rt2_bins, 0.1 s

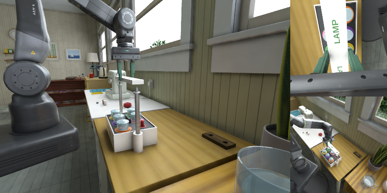R 372 -146 263, 0 0 -100, -94 35 0, 40. Base. Camera 13 -668 298, 65 73 -19, 74 -67 -1

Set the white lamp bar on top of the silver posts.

0 128 128 123 128 128 128 187 128 128 128
